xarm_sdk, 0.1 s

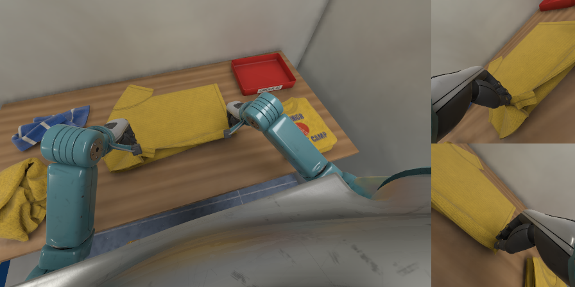R 435 -187 54, 0 0 -100, 100 0 0, 0, tips 16 38 125, 21 51 126, 4 49 124. L 436 141 101, 0 -1 -100, -100 9 0, 0, tips 13 -42 125, 21 -45 124, 8 -52 126. Base. Head -18 61. Camera 123 -20 564, 45 -15 -88, -31 -95 0
right.set_servo_cartesian([434.8, -187.0, 54.4, 179.9, 0.0, 90.0])
right.set_gripper_position(0)
right.move_thumb(15.7, 37.9, 125.2)
right.move_index(21.3, 51.2, 125.9)
right.move_middle(4.3, 48.8, 124.2)
left.set_servo_cartesian([435.7, 141.1, 101.0, 179.9, -0.4, -95.4])
left.set_gripper_position(0)
left.move_thumb(13.1, -42.0, 124.6)
left.move_index(21.3, -45.0, 123.8)
left.move_middle(7.8, -51.9, 126.1)
base.move(0.0, 0.0, 0.0)
head.move(-18.1, 61.4)

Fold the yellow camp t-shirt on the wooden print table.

right.set_servo_cartesian([443.2, -187.1, 53.8, 180.0, 0.0, 90.0])
right.move_thumb(19.9, 76.2, 104.5)
right.move_index(18.2, 25.1, 111.9)
right.move_middle(5.2, 38.9, 118.4)
left.set_servo_cartesian([457.0, 140.5, 99.7, 180.0, -0.4, -95.4])
left.move_thumb(19.5, -78.3, 104.4)
left.move_index(17.4, -24.1, 111.5)
left.move_middle(4.6, -37.1, 117.8)
base.move(0.0, 0.2, 0.0)
